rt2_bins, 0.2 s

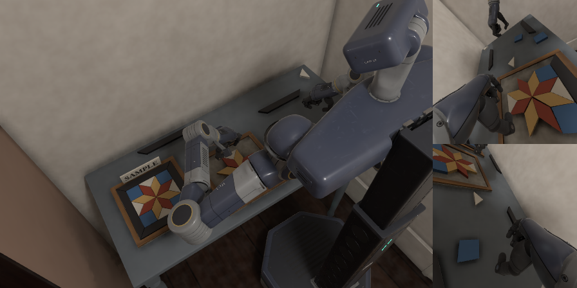R 353 -173 72, 0 0 -100, 76 65 0, 23, tips 17 20 106, 16 74 108, 6 43 74, -10 40 66, -22 39 59. L 371 226 86, 0 -1 -100, -26 96 -1, 33, tips 16 -14 108, 16 -80 110, 6 -43 74, -10 -40 66, -22 -39 59. Base. Camera -273 571 1133, 54 -25 -81, -51 -86 -8

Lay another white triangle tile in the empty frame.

0 131 125 127 128 128 128 194 128 128 128 128 128 128 128 128 128 128 128 128 128 128 128 131 126 128 128 128 130 167 128 128 128 128 128 128 128 128 128 128 128 128 128 128 128 128 128 128
